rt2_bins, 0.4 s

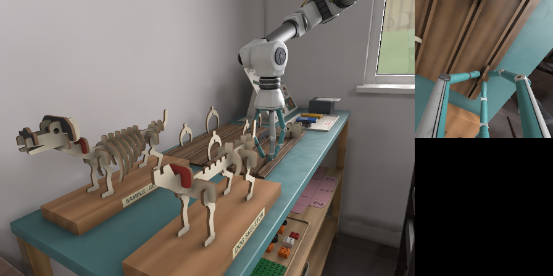R 333 -342 36, 0 0 -100, -87 49 0, 23, tips 0 -18 200, 15 9 200, -16 9 199. Base. Camera 471 459 342, 6 -95 -29, -100 -4 -5

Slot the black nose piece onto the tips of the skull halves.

0 128 128 128 128 128 128 254 128 137 128 120 123 128 136 123 128 128 128 128
